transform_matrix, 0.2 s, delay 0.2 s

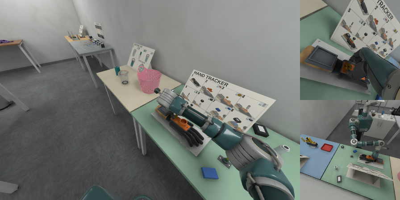R 548 112 868, 0 0 -100, 88 -47 0, 10, tips 9 29 124, 17 63 125, 6 45 63, -10 43 56, -22 42 51. Base. Camera 127 42 1346, 65 38 -66, 51 -86 0
matrix: 0.471 0.882 0.002 0.548 0.882 -0.471 0.001 0.112 0.001 0.001 -1.000 0.868; gripper: 0.010; thumb: 0.009 0.029 0.124; index: 0.017 0.063 0.125; middle: 0.006 0.045 0.063; ring: -0.010 0.043 0.056; little: -0.022 0.042 0.051
base: 0.000 0.000 0.000

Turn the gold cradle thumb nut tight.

matrix: 0.631 0.776 0.001 0.547 0.776 -0.631 0.001 0.111 0.002 0.000 -1.000 0.868; gripper: 0.000; thumb: 0.027 0.054 0.115; index: 0.019 0.043 0.117; little: -0.021 0.041 0.051
base: 0.000 0.000 -0.001
